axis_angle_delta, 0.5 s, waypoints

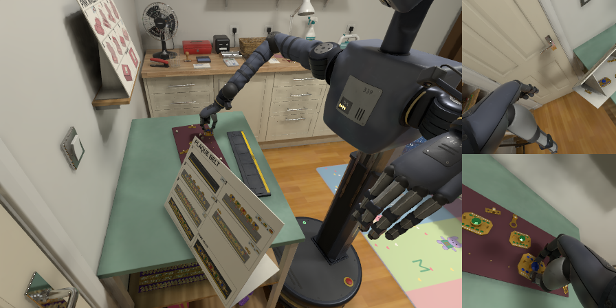R 441 -508 68, 1 -1 -100, 97 -25 1, 8, tips 15 31 124, 16 63 125, 6 43 65, -10 41 58, -21 41 53. L 401 344 427, 0 0 -100, -100 0 0, 96, tips 15 12 123, 21 -106 124, 4 -106 125, -13 -107 122, -28 -104 102. Base. Camera 729 474 718, -31 -72 -62, -93 37 3

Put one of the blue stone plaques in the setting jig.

right position: -11.5 5.3 -0.4; rotation: 0.00 0.05 1.00 3.9; gripper: 0.0; thumb: 0.1 1.3 -0.4; index: 0.1 -1.3 -0.5; middle: 0.0 0.1 -0.2; ring: -0.1 0.1 -0.2; little: 0.0 0.1 -0.1
left position: 0.0 0.1 0.0; rotation: -0.26 -0.96 0.04 0.1
base: 0.0 0.0 0.0
